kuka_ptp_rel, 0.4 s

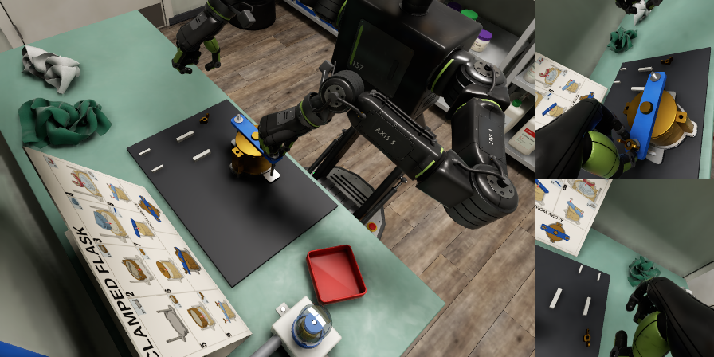R joints 118 55 -96 117 75 -90 78, 476 -237 1076, 2 1 -100, 95 -31 1, 18, tips 17 24 107, 17 69 107, 6 44 74, -10 40 66, -21 39 60. L joints 92 34 -76 112 76 -73 36, 451 21 1020, 0 1 -100, -72 70 0, 8, tips 15 -30 124, 15 -62 126, 7 -45 65, -9 -42 58, -21 -41 52. Torso joints 374. Base. Camera 815 365 1618, -41 -40 -82, -76 64 7

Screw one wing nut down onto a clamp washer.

R: GRIP(17.8)
L: PTP_REL {A1 0.00, A2 0.03, A3 0.01, A4 0.05, A5 0.00, A6 -0.01, A7 0.02}
L: GRIP(20.1)
L: SET_thumb({thumb_x -0.1, thumb_y 3.0, thumb_z 0.1})
L: SET_index({index_x -0.2, index_y -4.5, index_z 0.0})
L: SET_middle({middle_x 0.1, middle_y 2.4, middle_z 6.3})
L: SET_ring({ring_x -1.1, ring_y 0.5, ring_z 4.8})
L: SET_little({little_x -0.2, little_y 0.8, little_z 4.4})
